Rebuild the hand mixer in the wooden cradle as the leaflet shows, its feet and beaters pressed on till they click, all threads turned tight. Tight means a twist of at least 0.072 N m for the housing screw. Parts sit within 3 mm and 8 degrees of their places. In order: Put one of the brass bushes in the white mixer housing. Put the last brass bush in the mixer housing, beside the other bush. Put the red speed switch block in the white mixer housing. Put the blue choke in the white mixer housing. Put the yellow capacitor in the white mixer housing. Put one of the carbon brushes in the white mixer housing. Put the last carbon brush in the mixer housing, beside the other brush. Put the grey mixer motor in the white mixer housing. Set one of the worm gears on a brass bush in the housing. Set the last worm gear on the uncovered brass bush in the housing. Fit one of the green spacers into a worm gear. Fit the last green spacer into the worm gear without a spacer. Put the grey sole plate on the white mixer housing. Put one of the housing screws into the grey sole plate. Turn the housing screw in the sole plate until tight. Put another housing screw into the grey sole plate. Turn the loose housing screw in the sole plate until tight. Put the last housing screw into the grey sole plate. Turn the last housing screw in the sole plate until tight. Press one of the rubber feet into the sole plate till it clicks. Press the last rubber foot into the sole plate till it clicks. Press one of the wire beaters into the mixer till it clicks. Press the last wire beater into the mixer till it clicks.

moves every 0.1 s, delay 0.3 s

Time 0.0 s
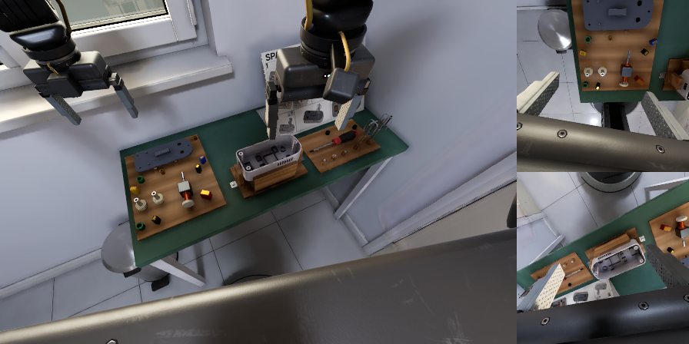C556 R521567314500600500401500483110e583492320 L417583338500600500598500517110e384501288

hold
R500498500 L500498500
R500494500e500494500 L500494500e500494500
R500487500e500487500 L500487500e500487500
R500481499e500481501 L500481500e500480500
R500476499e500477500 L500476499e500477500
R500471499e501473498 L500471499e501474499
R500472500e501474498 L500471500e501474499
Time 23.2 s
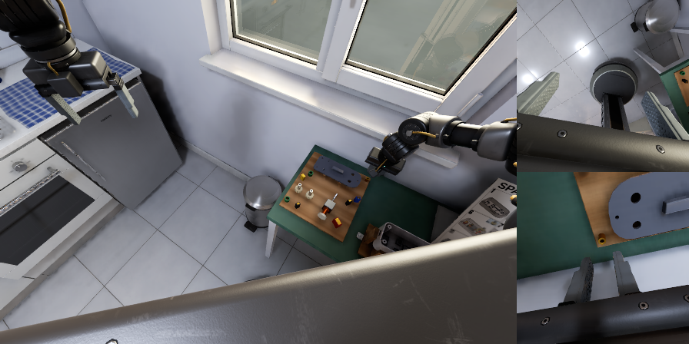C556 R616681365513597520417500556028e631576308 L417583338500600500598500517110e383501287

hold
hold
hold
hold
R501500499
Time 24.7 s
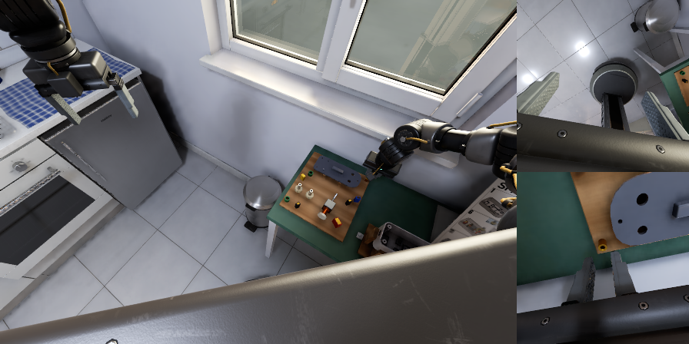C556 R617689367513597520417500556023e626581311 L417583338500600500598500517110e384501288

hold
hold
R500500499500500500484
hold
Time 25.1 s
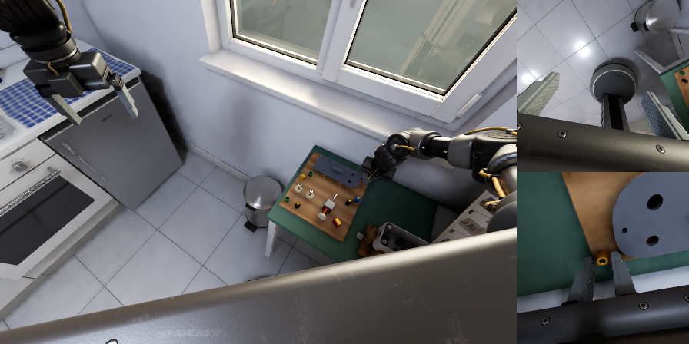C556 R617695368513597520417500556023e623585312 L417583338500600500598500517110e384501287

hold
hold
hold
hold
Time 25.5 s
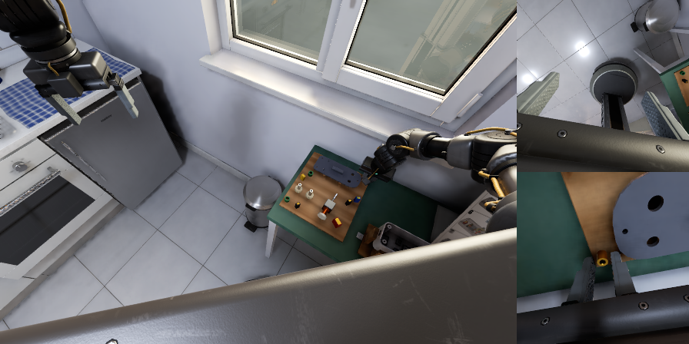C556 R617696368513597520417500556013e624585312 L417583338500600500598500517110e384501287

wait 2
R500494499
R498486498
R496472495
R494460492
R494449489e523468490
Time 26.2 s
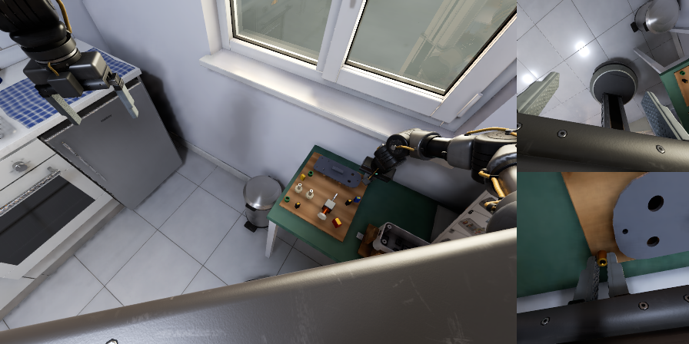C556 R617694367513597520417500556013e625583311 L417583338500600500598500517110e384501287

R493445488500499500500e522467489
R494445484500495500500e523467485
R495451480499488500500
R499467473499477500500
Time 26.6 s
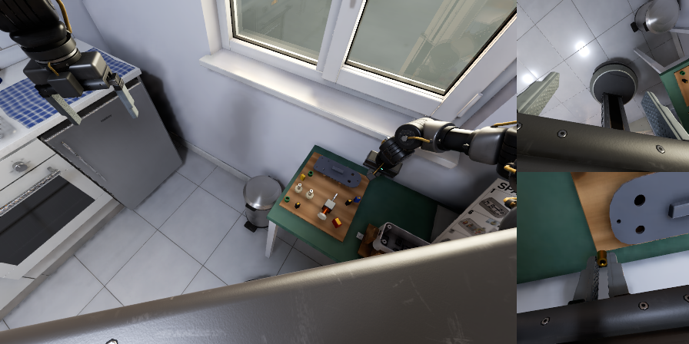C556 R615678364513597520417500556013e633572307 L417583338500600500598500517110e384501288

R503483469499466500500
R506495464500459500500
R507499463500457500500
R507500462500456500500
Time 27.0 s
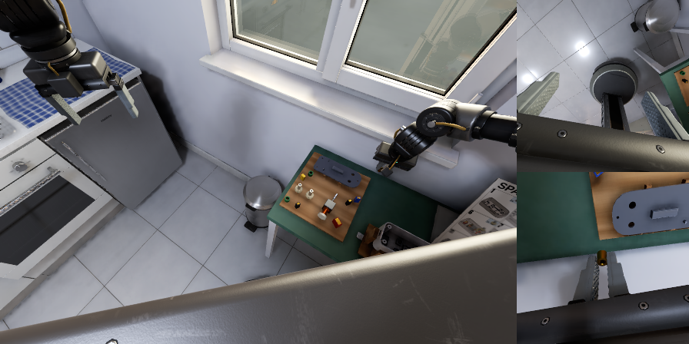C556 R614662356509597522407500537013e643563297 L417583338500600500598500517110e384501287

R506500463500456500500
R506500463500456500500
R506500462500456500500
R508500461499455500500
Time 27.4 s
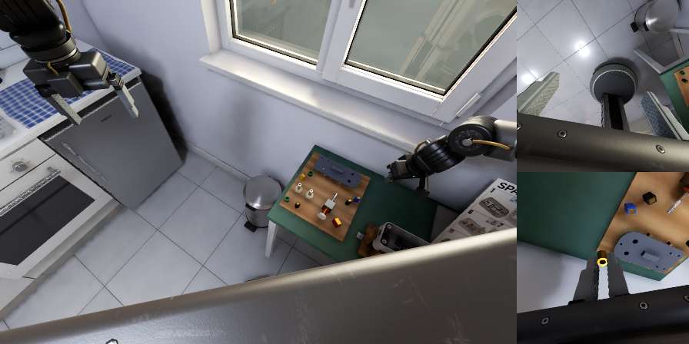C556 R616661341495597524402501479013e651559282 L417583338500600500598500517110e383501288

R508500461499456500500
R508500462500456500500
R508500461500456500500
R508500461500456500500
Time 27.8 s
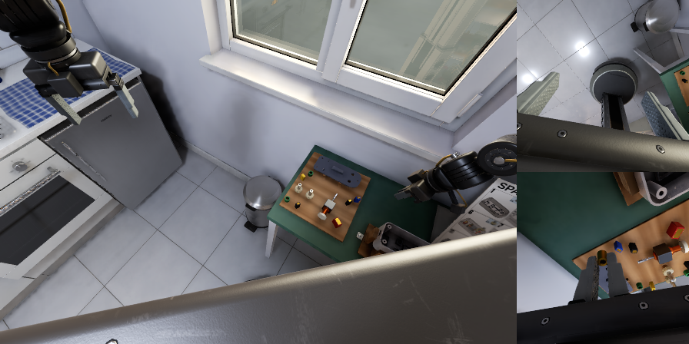C556 R619661327483597517431500428013e655555271 L417583338500600500598500517110e384501288

R508500461500456500500
R509500461500456500500
R509500460500455500500
R510500461499456500500
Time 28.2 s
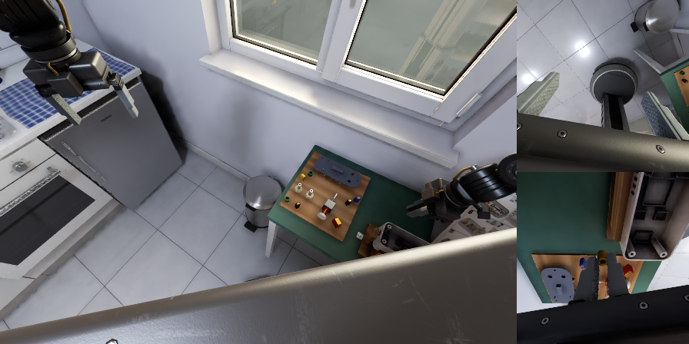C556 R622661311477597505483501401013e657552265 L417583338500600500598500517110e384501288

R510500461499456499500e502498490 Le500500500
R510500462500457499500
R510500463500457500500
R511502463500459500500
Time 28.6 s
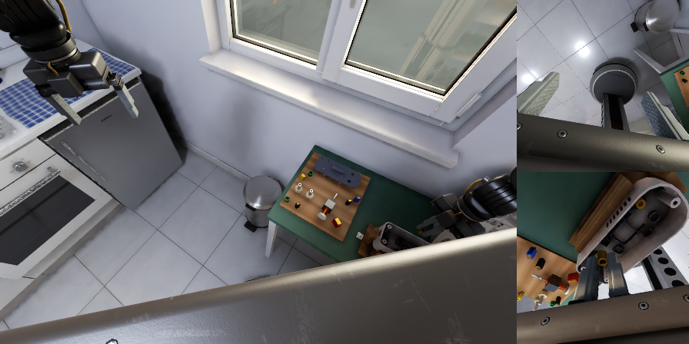C556 R626661296478597490543500410013e657550261 L417583338500600500598500517110e384501288

R510505467500462500500
R507516476500472500500
R504527486499483500500
R502534494499492500500
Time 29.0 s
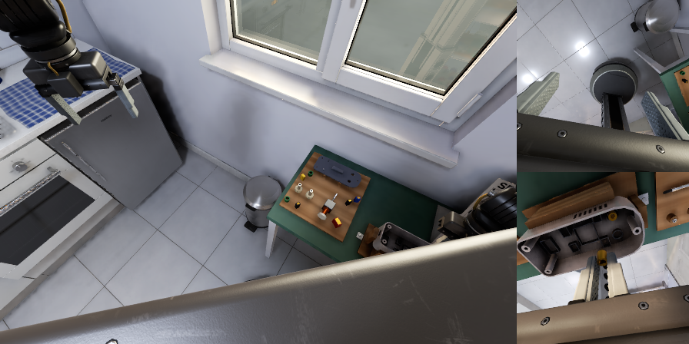C556 R630662281487597480585501447013e658548258 L417583338500600500598500517110e384501288

R501533499
R501526500
R500516499501500499500
R500507499
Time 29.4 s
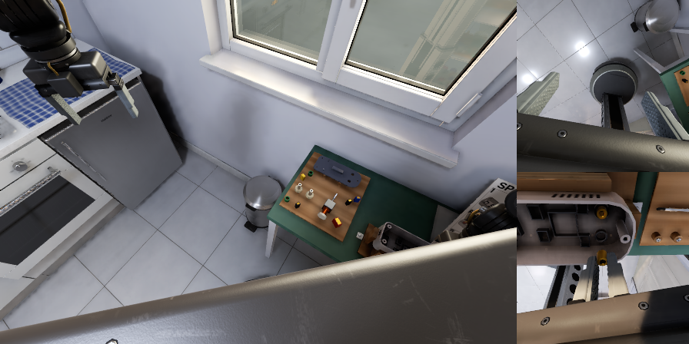C556 R631672276492597477594500467013e657554265 L417583338500600500598500517110e384501288

hold
hold
hold
hold
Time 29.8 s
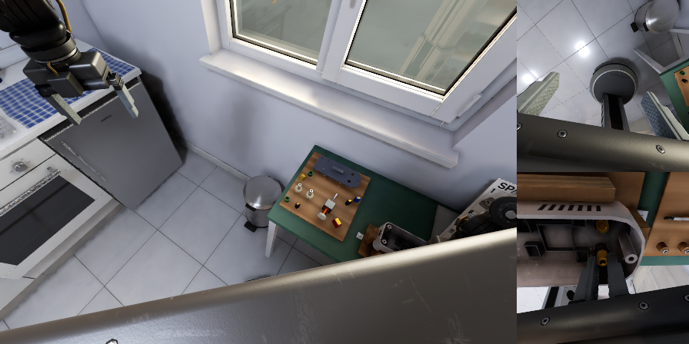C556 R632678276493597478594500467013e656556267 L417583338500600500598500517110e384501288

hold
R499501500
R499502500
R499504500
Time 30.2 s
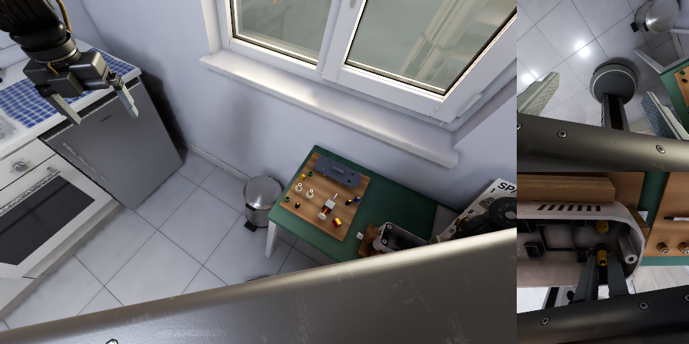C556 R632678276492597478594500467013e656556267 L417583338500600500598500517110e384501287

R500504500
R500504500
R500504499
R500504499
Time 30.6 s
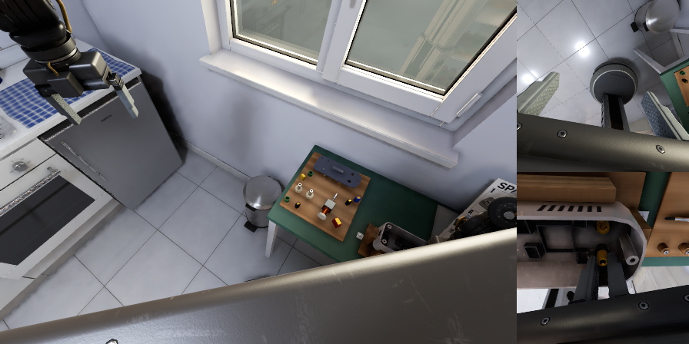C556 R632679276493597478594500467013e656557268 L417583338500600500598500517110e384501288

R500504499
R500503500
hold
R500500500
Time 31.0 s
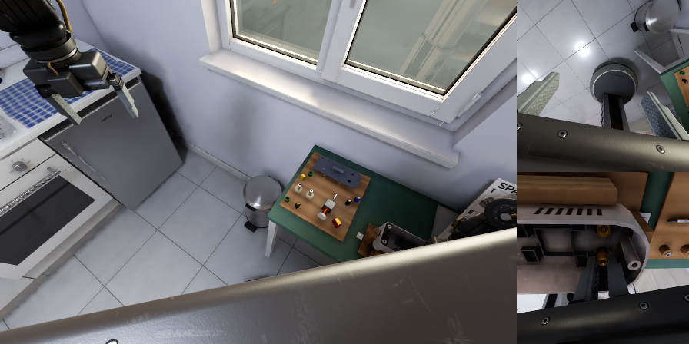C556 R632681276492597478594500467013e655558269 L417583338500600500598500517110e384501288

hold
hold
hold
hold
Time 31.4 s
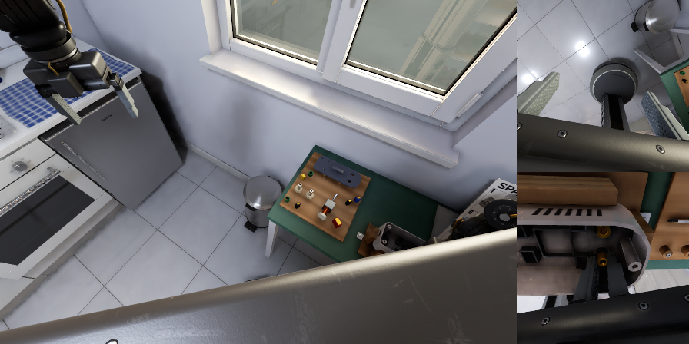C556 R632681276492597478594500467013e655558269 L417583338500600500598500517110e384501288

hold
R500500500500500500510
R500500500500500500503
R500497500
R500491500
R500481500
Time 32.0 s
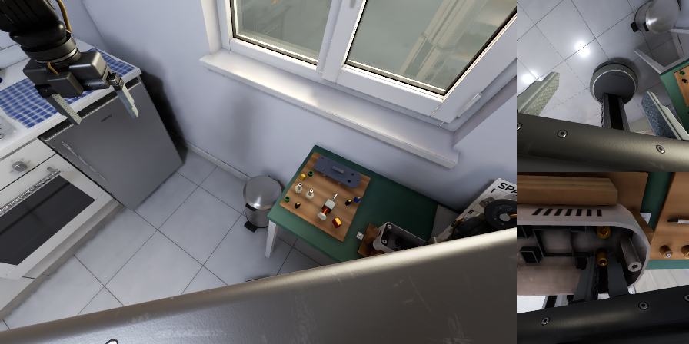C556 R632681276493597478594500467022e655558269 L417583338500600500598500517110e384501287

R500469500
R497463502500499500500
R492464505501497500500
R481473513502494500500
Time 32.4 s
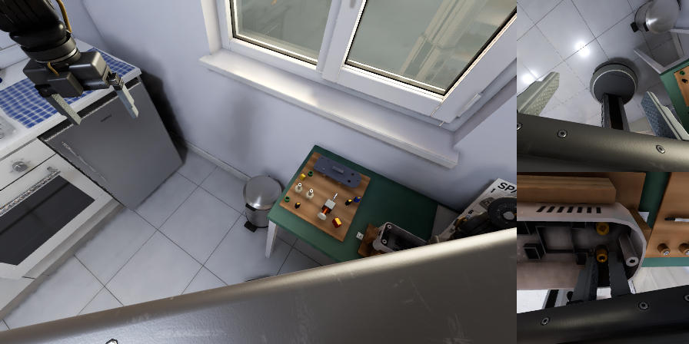C556 R632676276493597478594500467016e656554265 L417583338500600500598500517110e384501287

R469485523503489499500
R459494531504486499500
R454499535505484499500
R452500536506484499516
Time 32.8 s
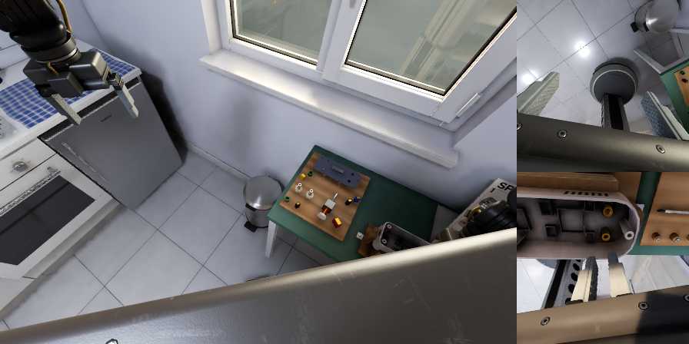C556 R627664279494598480596500472016e657551263 L417583338500600500598500517110e384501288

R450501537506483500500
R450500537506483500500
R451500536506483500500e472523552
R450501537506484500500e469519553
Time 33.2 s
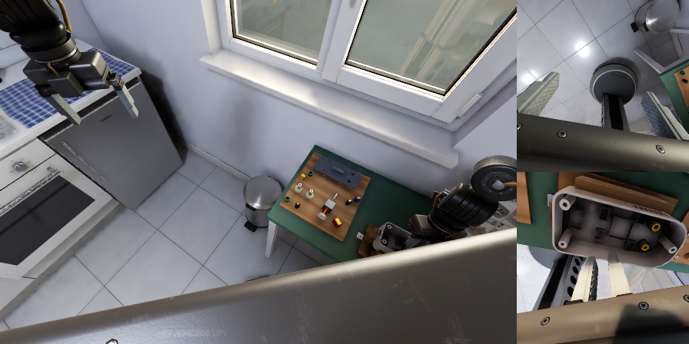C556 R609663293499599486600500493016e652561279 L417583338500600500598500517110e384501287

R450503537506484501500
R454512534505485501500
R460524529505487501500
R472535520503490501500
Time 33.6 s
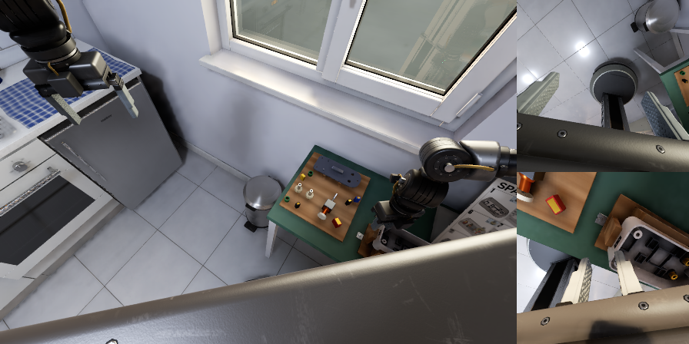C556 R590663307501600494599500516032e640569299 L417583338500600500598500517110e384501288

R484539511502494501500
R494534505
R499525501
R501514500501500500500
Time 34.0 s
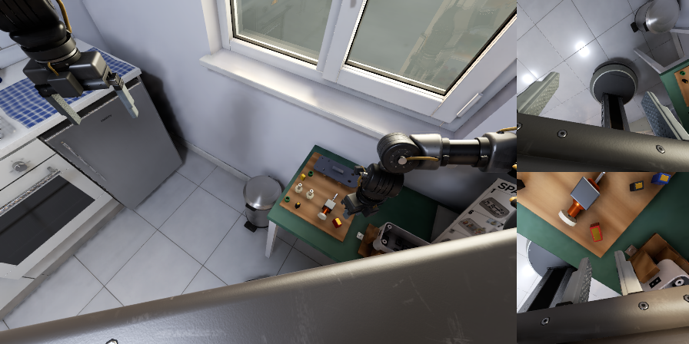C556 R576673318500600499595500532032e630579309 L417583338500600500598500517110e384501287

hold
hold
hold
R499506500
